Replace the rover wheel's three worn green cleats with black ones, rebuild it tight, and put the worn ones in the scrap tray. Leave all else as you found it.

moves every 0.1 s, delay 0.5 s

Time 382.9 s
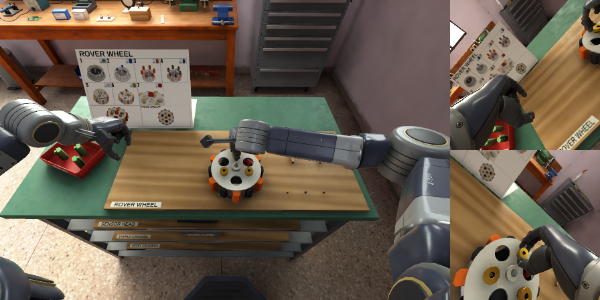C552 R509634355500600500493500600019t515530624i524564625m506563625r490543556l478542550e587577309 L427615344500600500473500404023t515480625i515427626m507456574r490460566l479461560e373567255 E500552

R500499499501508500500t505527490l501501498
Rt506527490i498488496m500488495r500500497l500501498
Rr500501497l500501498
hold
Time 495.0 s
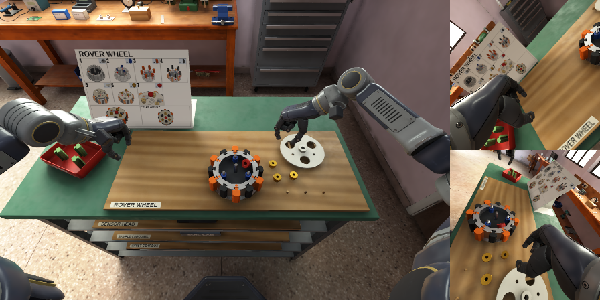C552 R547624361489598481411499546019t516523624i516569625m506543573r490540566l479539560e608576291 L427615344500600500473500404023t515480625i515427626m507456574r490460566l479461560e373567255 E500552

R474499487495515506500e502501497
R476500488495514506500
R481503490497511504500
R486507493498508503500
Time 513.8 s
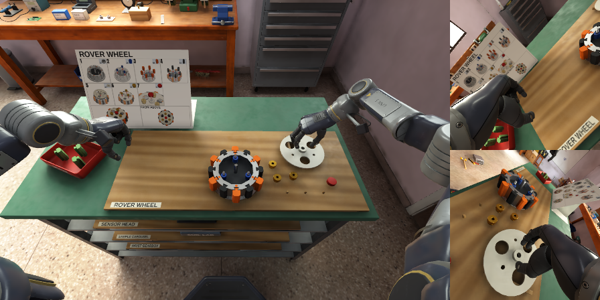C552 R572644371500600500400500502038t515520624i524574625m506573625r490540566l478539560e600568302 L426615344500600500473500404023t515480625i515427626m507456574r490460566l479461560e373567255 E500552

Rt500505500i500495500
R499502499500499501500t500506500i500495500m500495500
Rt500507499i500499499m500495500
Rt500507499m500495500
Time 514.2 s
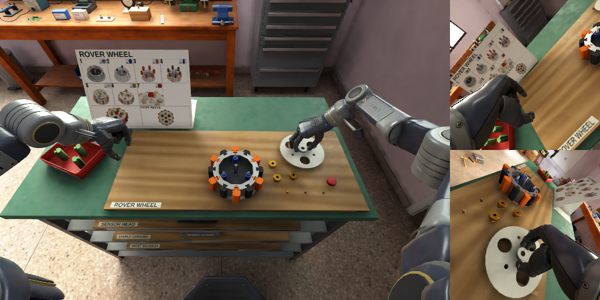C552 R572648371500600500400500502032t515523625i524570625m506570625r490540566l478539560e598571303 L427615344500600500473500404023t515480625i515427626m507456574r490460566l479461560e373567255 E500552

Rt500503499i500498500m500499500
R500502498t501511497i499493499m500496498r500500499l501500499
Rt501520494i499489497m500492496r500500497l501500497
R500501498t502526492i498488496m500489495
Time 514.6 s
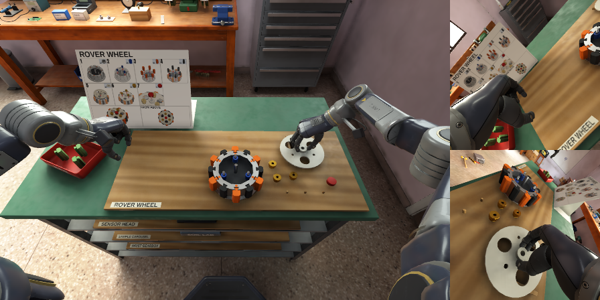C552 R572648372500600500400500501026t515525625i524565626m506565625r490540566l478539560e597571304 L427615344500600500473500404023t515480625i515427626m507456574r490460566l479461560e373567255 E500552

R500494498r500500497l501500497
R499486498m499490496r500500497l501500498
R494477496t503523493r500500497l500500498
R486472492r500500497l500500498
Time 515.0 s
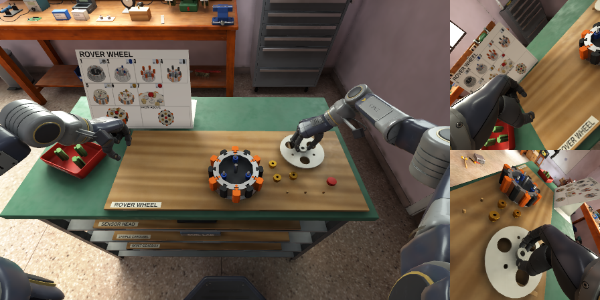C552 R572648371500600500400500501023t515526624i524564625m506564625r490540566l479539559e597571304 L427615344500600500473500404023t515480625i515427626m507456574r490460566l479461560e373567255 E500552

R473473486
R461477481500501500500t502523492i498488496r500501497l500501498
R455480479
R454481479
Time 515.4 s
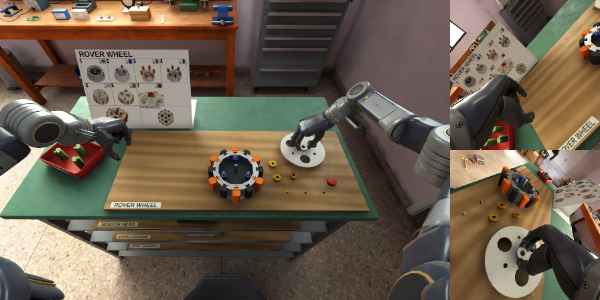C552 R572644371500600500400500501021t515528624i524564625m506563625r490540562l479539556e598570302 L426615344500600500473500404023t515480625i515427626m507456574r490460566l479461560e373567255 E500552

R454483479r499501498l500501498
R454486479
R453491479
R452494478i499487496r500502499
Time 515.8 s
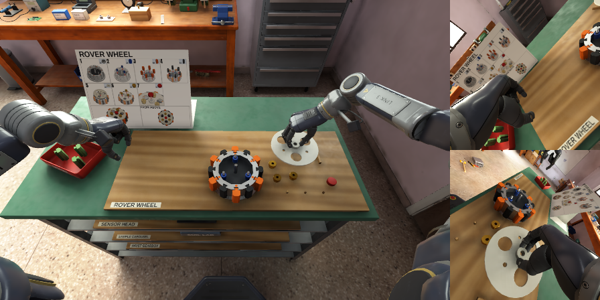C552 R558634365500600500400500502021t515528624i523564625m506563625r490540559l479540553e605561298 L426615344500600500473500404023t515480625i515427626m507456574r490460566l479461560e373567255 E500552

R452497477
R453498478
R458499480
R466500484
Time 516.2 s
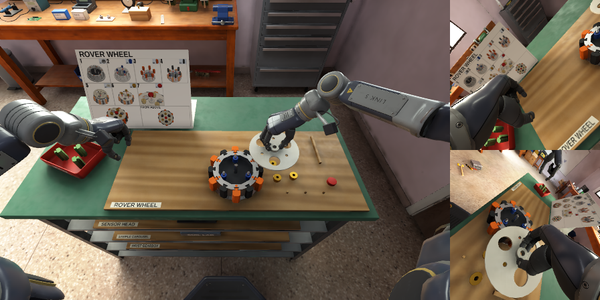C552 R538628356500600500400500502021t516528624i523565625m506563625r490541557l478541551e605554298 L426615344500600500473500404023t515480625i515427626m507456574r490460566l479461560e373567255 E500552

R480503490
R492505495
R499504497
R501502498
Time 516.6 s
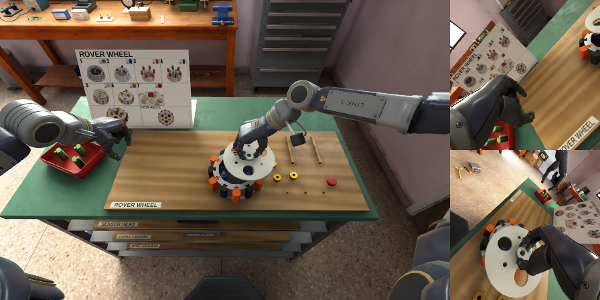C552 R516627347500600499400500502020t516528624i524564625m506563625r490543556l478541551e600550303 L427615344500600500473500404023t515480625i515427626m507456574r490460566l479461560e373567255 E500552

R501500499
hold
hold
hold
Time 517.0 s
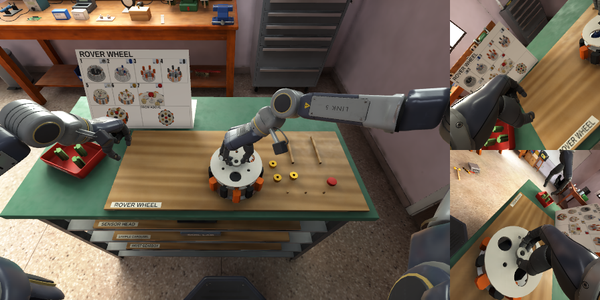C552 R509629343500600500400500502020t516528624i524564625m506563625r490543556l478541551e595548306 L427615344500600500473500404023t515480625i515427626m506456574r490460566l479461560e373567255 E500552

R501500501500497500500
R501502501499494501500
R501503500
R501503499
R501503499
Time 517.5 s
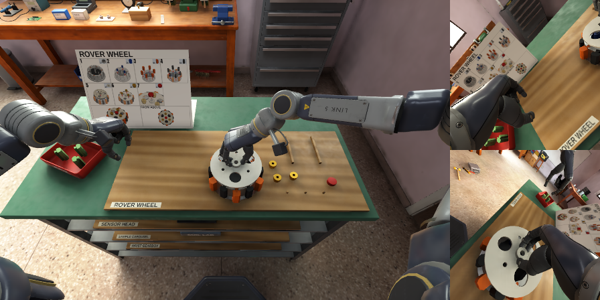C552 R509629343500600500400500502020t516528624i524564625m506563625r490543556l478541551e595549307 L427615344500600500473500404023t515480625i515427626m507456574r490460566l479461560e373567255 E500552

R501504499
R500504499500499500500t501522493
R500504499
R500504499
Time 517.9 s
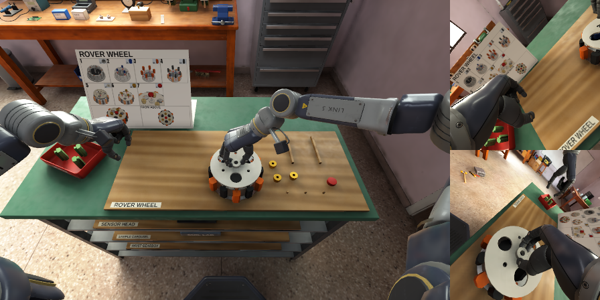C552 R509631344499600498400499496020t516528624i524564625m506563625r490543556l478541551e594552307 L427615344500600500473500404023t515480625i515427626m507456574r490460566l479461560e373567255 E500552

R501503499
R501503499
R500504499
R500504499
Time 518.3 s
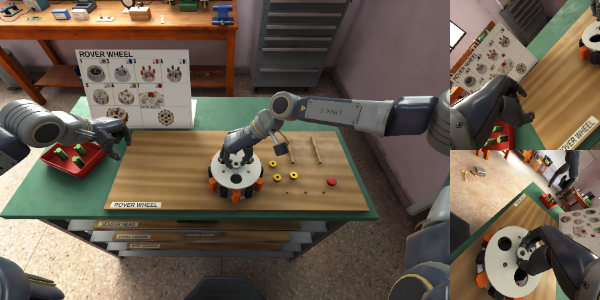C552 R509633344499600498400499495021t515528624i524564625m506563625r490543556l478541551e594553308 L427615344500600500473500404023t515480625i515427626m507456574r490460566l479461560e373567255 E500552

R501503499
hold
R500499499
hold
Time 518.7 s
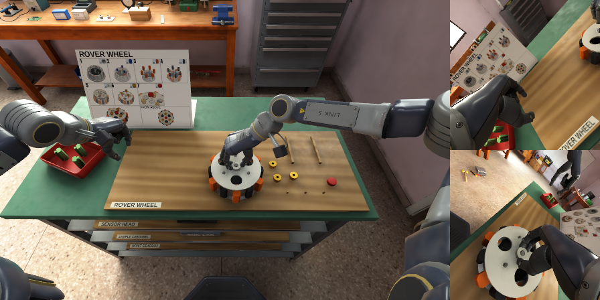C552 R509635344499600498400499496021t515528624i524564625m506563625r490543556l478541551e594555308 L427615344500600500473500404023t515480625i515427626m507456574r490460566l479461560e373567255 E500552

hold
hold
hold
hold
R501498499t501515496i498492498m500494498
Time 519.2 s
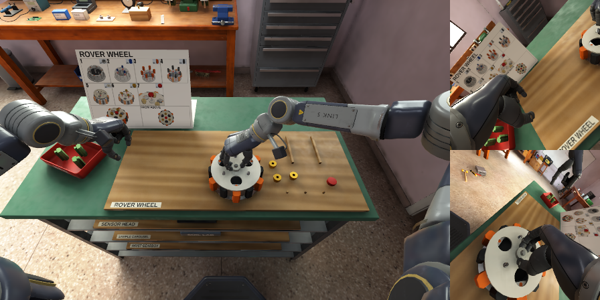C552 R509636344499600498400499496021t515528624i524564625m506563625r490543556l478541551e593555308 L427615344500600500473500404023t515480625i515427626m507456574r490460566l479461560e373567255 E500552

R501497499t500504499i500498499m500498499
Rt500499500i500501500m500501500
Rt500498500i500502500m500502500
R500498498t500497500i500503500m500503500
Rt500495500i500505500m500506500r500499501l500500501
Rt501495500i500506500m500506500r500497503
Rt500497500m500505500r500498506l501498505
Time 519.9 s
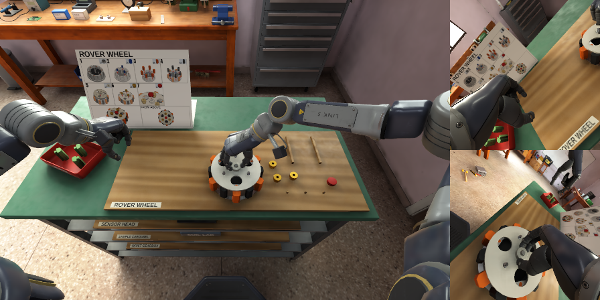C552 R509636344499600498400499496023t515527624i524565625m506564625r490543556l478541551e593555308 L427615344500600500473500404023t515480625i515427626m507456574r490460566l479461560e373567255 E500552

Rt500499500r500499506l500499503
R501495499i499500500l501497504
R502488499r500500502l501498503
R509483499500503500500t500501500r500500502l501499503
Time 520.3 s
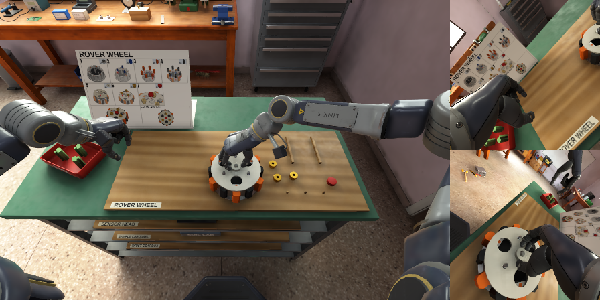C552 R509635344499600498400499496031t515523625i524569625m506569625r490542557l478541552e593555308 L427615344500600500473500404023t515480625i515427626m507456574r490460566l479461560e373567255 E500552

R518482499500505500500r500500502
R534488498501509500500r500500502
R549495498501513500500l500501501
R556501498500515499500
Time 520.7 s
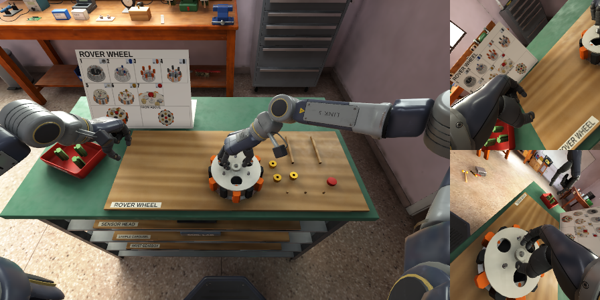C552 R509634344499600498400499495037t515521625i524572625m506572625r490541563l479539556e593555308 L427615344500600500473500404023t515480625i515427626m507456574r490460566l479461560e373567255 E500552

R555504498500516499500r500500501
R552512499500515500500
R548522498500513500500
R542526499500512500500
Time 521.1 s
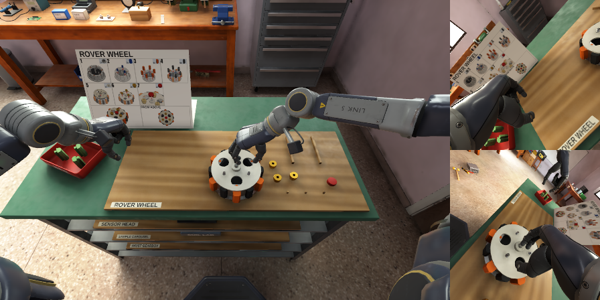C552 R520628344499600499400499507036t515521625i523572625m506572625r490540565l479538558e600549302 L427615344500600500473500404023t515480625i515427626m507456574r490460566l479461560e374567255 E500552

R537525499500510500500
R527518498500507499500
R516510499500504499500
R507505499500502500500
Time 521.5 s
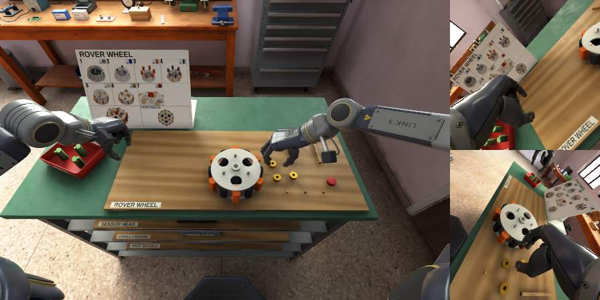C552 R543632344499600500404499529036t515521625i523572625m506572625r490540566l479539559e613547288 L426615344500600500473500404023t515480625i515427626m507456574r490460566l479461560e373567255 E500552

R502502499
R501500499
hold
hold
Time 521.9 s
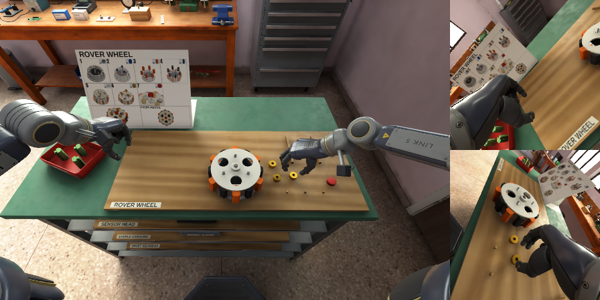C552 R557642343499600500409500542036t515521625i523572625m506572625r490540566l479539559e619552279 L426615344500600500473500404023t515480625i515427626m507456574r490460566l479461560e373567255 E500552

R500504500t500501500i500499500m500499500
R500509500t500505499i500498499m500498499r500500499e500509501
R500512500t500501500i500499500m501500500r500499500e499512503
R500513499m500499500e499510502
R500512499e499508502
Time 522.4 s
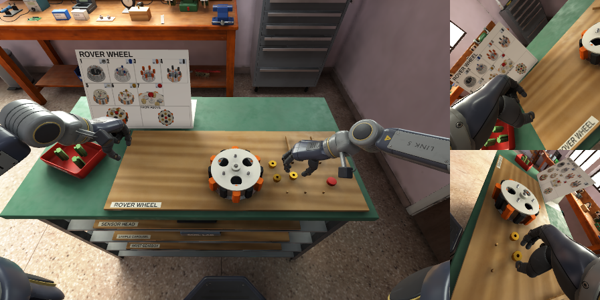C552 R559643343499600500410499543036t515521625i523572625m506572625r490540566l479539559e620554278 L426615344500600500473500404023t515480625i515427626m507456574r490460566l479461560e373567255 E500552

R500509499t500503500i500497500m500496500e499507502
R500505499t500505500i500490500m500490500r500501500e499506501
Rt500505500i500495500m500495500e500502500
R500500499t500504500i500495500m500495500
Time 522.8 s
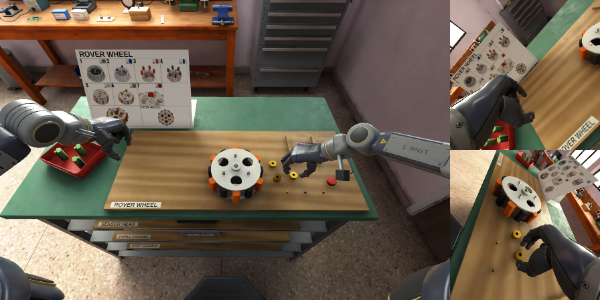C552 R559647344499600499410499543032t515524624i523571625m506571625r490540566l479539559e619557278 L426615344500600500473500404023t515480625i515427626m507456574r490460566l479461560e373567255 E500552

Rt500501500i500499500m500499500
Rt500507498i500495499m500496499r500500499l500500499
Rt501514496i499493498m500493497r500500497l500500497
Rt501518494i499491497m500491496
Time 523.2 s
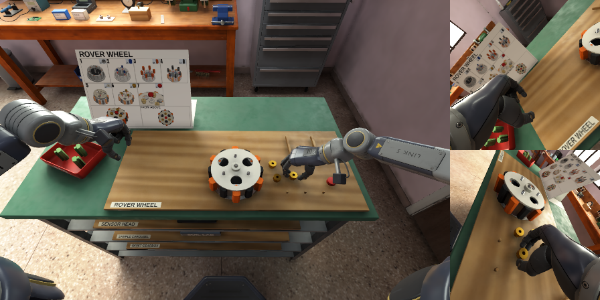C552 R559651344499600500410499543024t515526624i524565626m506565625r490540566l479539559e619561279 L427615344500600500473500404023t515480625i515427626m507456574r490460566l479461560e373568255 E500552

Rr500500497l501501497
Rt501517495i499491497m499490496r500500497l501501498
Rt501514496i499493498m499491497r500500497l501501498
R500498499t501511497i499494498m499492497r500500497l500500498
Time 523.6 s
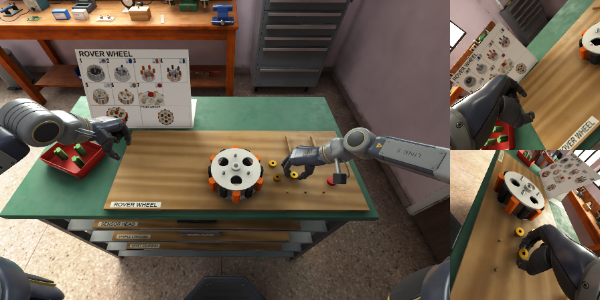C552 R559650344499600500410499543020t515528624i524563625m506564625r490540566l479539559e619559279 L426615344500600500473500404023t515480625i515427626m506456574r490460566l479461560e373567255 E500552

R500492499r500500497l500500498
R500482499t501512497l500500498
R500468499r500501497l500501498
R499456499500499500500
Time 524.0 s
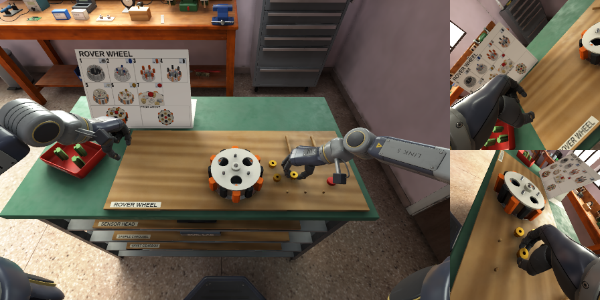C552 R559650344499600500410499543018t515529624i524562625m506563625r490540562l479540555e619559279 L426615344500600500473500404023t515480625i515427626m507456574r490460566l479461560e373567255 E500552

R493457501500493500500
R484465502500484500500i499495499m500493498r499501499l500501499
R471479506500471500500t502515496i498494498m500493497
R460492509500460500500t502517495i498493498m500492497r499501499
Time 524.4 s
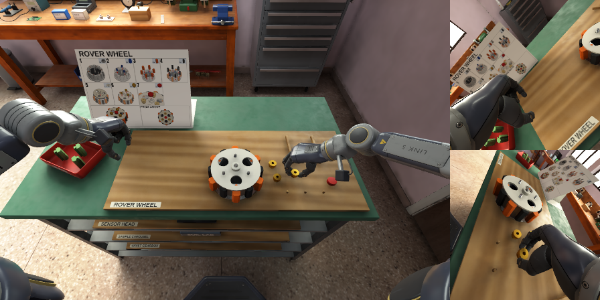C552 R559645343499600500410499543018t515529624i524562625m506563625r490540558l479540553e619557278 L426615344500600500473500404023t515480625i515427626m507456574r490460566l479461560e373567255 E500552

R454499510500454500500t502518495i498492498m500491496r500502499
R453500510500453500500
R453499509500453500500
R454499508500452500500i499491497
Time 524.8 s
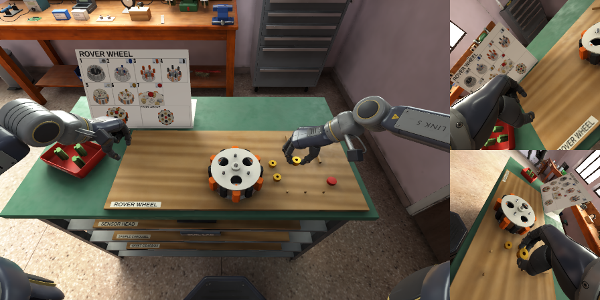C552 R554628345500600500403500526019t515529624i524562625m506563625r490542556l478542551e618547279 L426615345500600500473500404023t515480625i515427626m506456574r490460566l479461560e373567256 E500552

R454499508500453500500
R456499508500456500500
R465501506501464500500
R476503503501475499500
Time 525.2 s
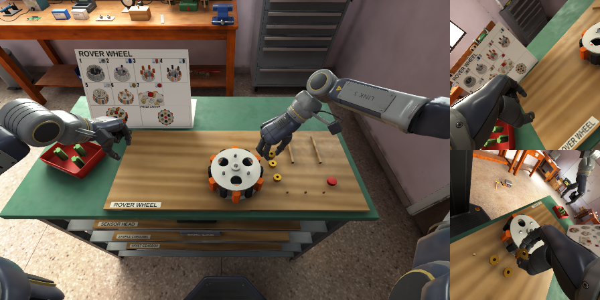C552 R534627349499600499409499458018t515529624i523562625m506563625r490543556l478542551e602554301 L427615344500600500473500404023t515480625i515427626m507456574r490460566l479461560e373567255 E500552

R489506501501486499500
R498508499
R501506499500499500500
hold
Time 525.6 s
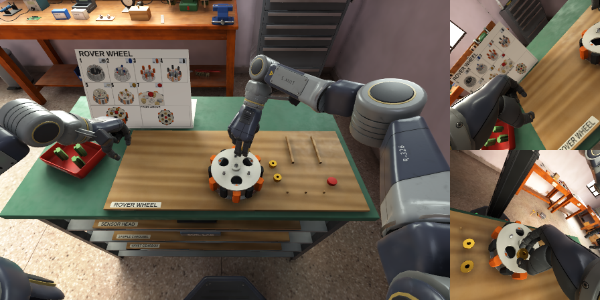C552 R514627353499600499457499410018t515529624i523561625m506563625r490543556l478542551e568559318 L427615344500600500473500404023t515480625i515427626m507456574r490460566l479461560e373567255 E500552

hold
hold
hold
hold
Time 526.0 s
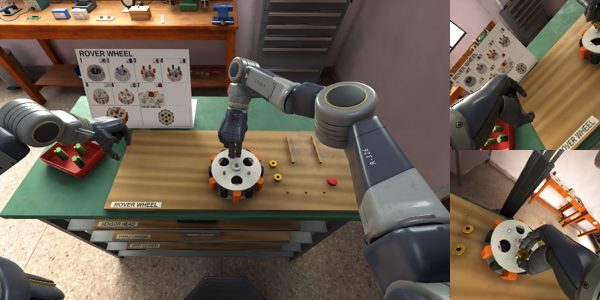C552 R510630354500600499474499404018t515529624i523561625m506563625r490543556l478542551e553562320 L427615344500600500473500404023t515480625i515427626m506456574r490460566l479461560e374567255 E500552

hold
hold
R502499498
hold
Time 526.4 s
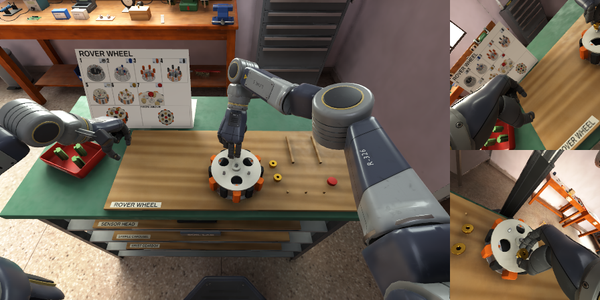C552 R509631355500600499474499403018t515529624i523561625m506563625r490543556l478542551e552562320 L427615344500600500473500404023t515480625i515427626m507456574r490460566l479461560e374567255 E500552

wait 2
R501500499
R501502499
R501504499
R501504499
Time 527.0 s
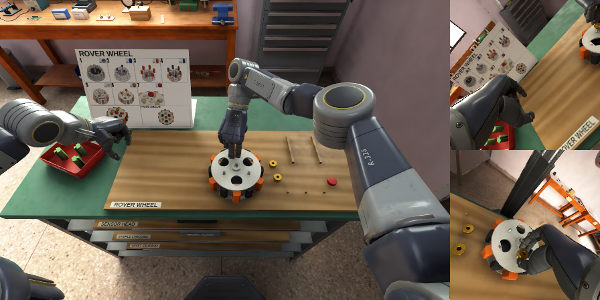C552 R510630354500600499474499403018t515529624i523561625m506563625r490543556l478542551e552562320 L427615344500600500473500404023t515480625i515427626m507456574r490460566l479461560e373567255 E500552

R501503498
R501503498
R501503499t500515496i499493498m500492497
R501503499t500512496i499495498m500493497
R501502498
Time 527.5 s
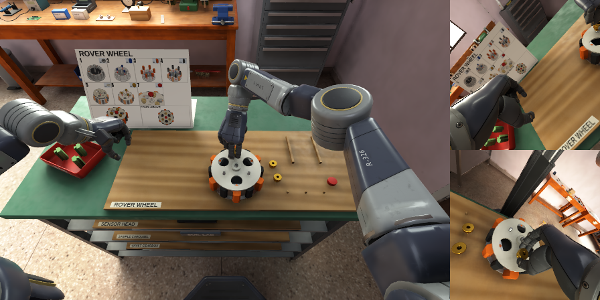C552 R510632355500600499474499404018t515529624i523561625m506563625r490543556l478542551e551563320 L427615344500600500473500404023t515480625i515427626m507456574r490460566l479461560e373567255 E500552

Rt500513496i499494498
R502501499t501516496m499492497
Rt501518495i499493498
R501499499t501518495m500491497
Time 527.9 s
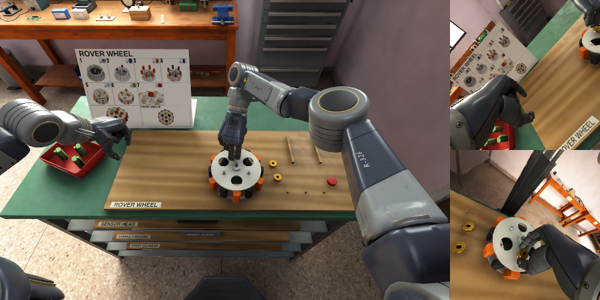C552 R509634355500600499474499403018t515529624i524561625m506563625r490543556l478542551e551564320 L427615344500600500473500404023t515480625i515427626m507456574r490460566l479461560e373567255 E500552

Ri499492498
hold
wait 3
R502500498
Rt502521493i498491496m499489495
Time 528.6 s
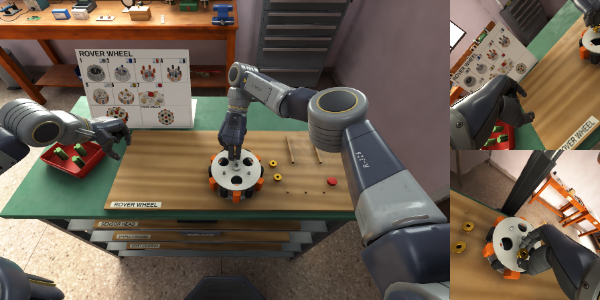C552 R509634355500600499474499403018t515529624i524562625m507563625r490543556l478542551e550564320 L427615344500600500473500404023t515480625i515427626m507456574r490460566l479461560e373567255 E500552

Rt502522493i498490497e500509499
Rm499489495e501515498
Re500515498
Re498515498
Re497513498
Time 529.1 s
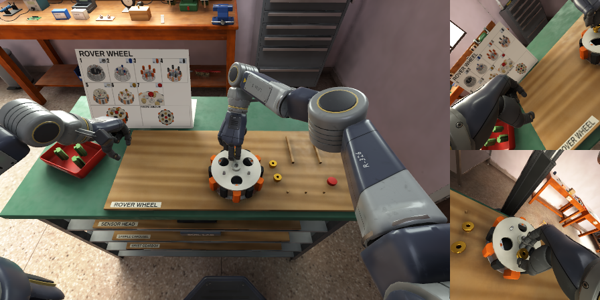C552 R509634355500600499474499404018t515529624i524561625m507563625r490543556l478542551e551564320 L427615344500600500473500404023t515480625i515427626m507456574r490460566l479461560e373567255 E500552

Re496512498
Rt502515496i499494498m500492497e496512497
Re495512497
Rt502517494i499493497m500491496e495511497
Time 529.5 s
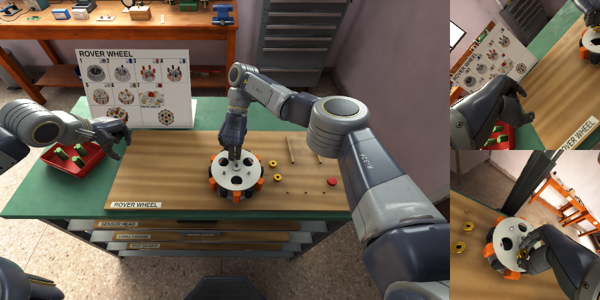C552 R509634355500600499474499403017t515529624i524561625m506562625r490543556l478542551e552569319 L427615344500600500473500404023t515480625i515427626m506456574r490460566l479461560e373567255 E500552

Re494511496
Rt502520494i499492497m499490496e493510496
R501500499500513500500t502521493i498491497m499489495
R501500499501537500500e532527491
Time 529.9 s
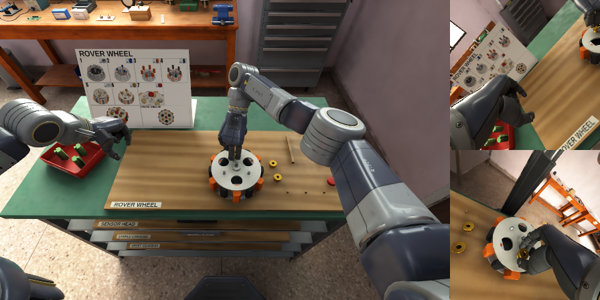C552 R510634355500600499474499404018t515529624i524561625m506563625r490543556l478542551e551574318 L427615344500600500473500404023t515480625i515427626m506456574r490460566l479461560e374567255 E500552

R501500499501553500500t503522493
R501500500500559500500i499490497
R501500500500559500500e537543466
R501500500501559501500
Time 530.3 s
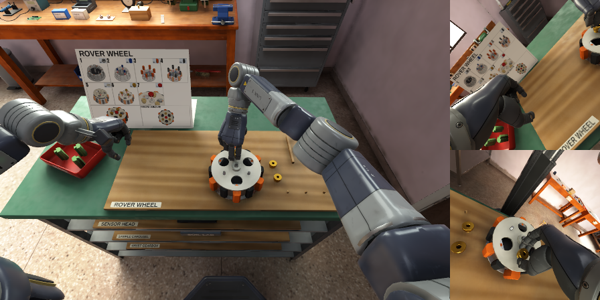C552 R510634355500600499474499404018t515529624i524561625m506563625r490543556l478542551e550580317 L427615344500600500473500404023t515480625i515427626m506456574r490460566l479461560e374567255 E500552

R501500499501559501500e518540459
R501500499500559500500e505537460
R501500500500550501500
R501500500501533501500
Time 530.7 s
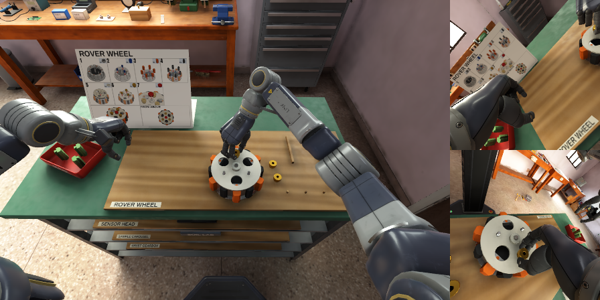C552 R509634355501600499418500443017t515530624i524562625m506563625r490543556l478542551e566594309 L427615344500600500473500404023t515480625i515427626m506456574r490460566l479461560e373567255 E500552

R501500499501521500500
R501500499500517500500t501517495i498491497m500489496
R501500500500517500500t500515495i498492497m500490496
R500499500500517499500t501517495i498491497m499489496e482511491
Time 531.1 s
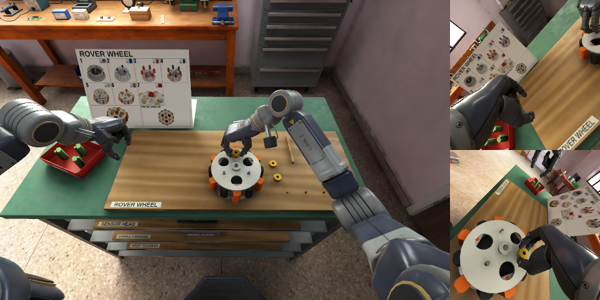C552 R509634355500600499404501528017t516530624i525562625m506563625r490543556l478542551e574612292 L427615344500600500473500404023t515480625i515427626m507456574r490460566l479461560e373567255 E500552

R500498500501516500500t501521493i497490496m499488495e461518485
R501498500501516500500i498490497e450519480
R502500499500513500500t501521493i498491497m499490496e460512484
R503500499t502522492
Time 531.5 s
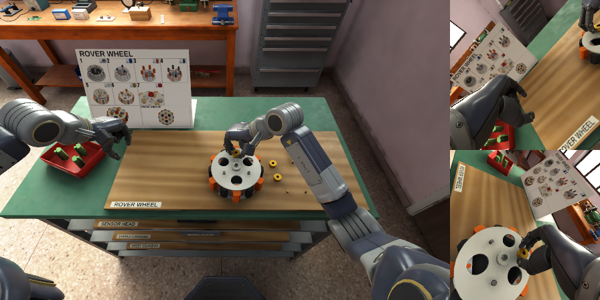C552 R509634355499600500423499564017t516530624i525562625m506563625r490543556l478542551e573617285 L427615344500600500473500404023t515480625i515427626m507456574r490460566l479461560e373567255 E500552

R503500499500502499500t501518495i498493498m499491497
Rt501516496i499493498m500492497
Rt500517495i499491497m500490496
Rt501520493i498490496m500489495
